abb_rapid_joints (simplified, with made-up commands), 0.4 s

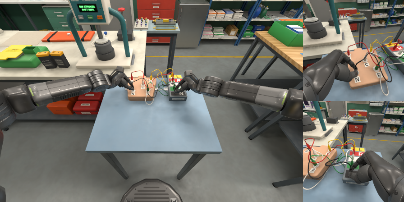R joints 80 48 -99 99 -142 35 -78, 569 -139 72, 15 54 -83, 98 -21 5, 0, tips 16 35 124, 16 56 126, 6 45 63, -10 43 57, -21 42 52. L joints 79 43 -96 91 49 -32 89, 591 111 73, 10 -56 -82, -99 -12 -4, 0, tips 15 -37 124, 16 -58 126, 7 -44 65, -10 -42 58, -22 -41 53. Torso joints 351. Base. Head 0 49. Camera 74 0 559, 65 0 -76, 0 -100 0
T_ROB_R: MoveAbsJ [79.7,48.0,-99.0,98.7,-141.7,34.7,-77.9], v10, fine, tool0;
T_ROB_R: g_MoveTo 0.0;
T_ROB_R: Set_thumb [16.0,35.5,124.1];
T_ROB_R: Set_index [16.3,56.1,126.1];
T_ROB_R: Set_middle [6.4,44.8,63.5];
T_ROB_R: Set_ring [-9.7,42.9,57.1];
T_ROB_R: Set_little [-21.5,41.7,52.0];
T_ROB_L: MoveAbsJ [78.5,42.6,-95.9,91.0,48.6,-31.7,89.0], v10, fine, tool0;
T_ROB_L: g_MoveTo 0.0;
T_ROB_L: Set_thumb [15.3,-36.7,124.3];
T_ROB_L: Set_index [15.7,-57.8,126.4];
T_ROB_L: Set_middle [6.7,-44.4,64.8];
T_ROB_L: Set_ring [-10.0,-42.2,57.9];
T_ROB_L: Set_little [-21.8,-41.1,52.6];
Set_torso [351.0];
Set_base [0.0,0.0,0.0];
Set_head [0.0,49.1];

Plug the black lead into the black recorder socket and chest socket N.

T_ROB_R: MoveAbsJ [78.6,47.7,-98.9,98.1,-142.8,34.2,-77.4], v30, fine, tool0;
T_ROB_R: Set_thumb [18.1,62.2,112.2];
T_ROB_R: Set_index [21.2,29.4,113.2];
T_ROB_R: Set_middle [6.4,44.7,63.1];
T_ROB_R: Set_ring [-10.7,42.9,56.1];
T_ROB_R: Set_little [-21.5,41.7,51.0];
T_ROB_L: MoveAbsJ [77.6,42.3,-95.9,90.3,47.8,-31.2,89.2], v20, fine, tool0;
T_ROB_L: g_MoveTo 0.2;
T_ROB_L: Set_thumb [18.4,-65.4,112.3];
T_ROB_L: Set_index [21.0,-29.4,112.5];
T_ROB_L: Set_middle [6.7,-45.4,62.7];
T_ROB_L: Set_ring [-10.0,-43.4,56.0];
T_ROB_L: Set_little [-21.4,-42.1,51.2];
Set_base [0.0,0.1,0.0];
Set_head [-0.1,49.0];
